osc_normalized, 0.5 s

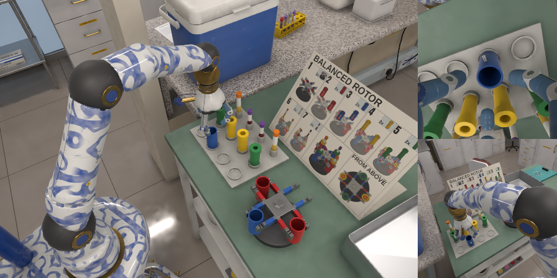R 550 -37 999, 0 0 -100, 96 27 0, 56, tips 0 -36 147, 31 18 147, -31 18 147. Camera 8 -484 1741, 50 43 -76, 59 -81 -7

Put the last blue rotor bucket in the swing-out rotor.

[0.002, 0.019, -0.078, 0.002, 0.004, 0.010, 0.31, 0.000, 0.038, 0.000, -0.032, -0.019, 0.000, 0.025, -0.020, -0.002]
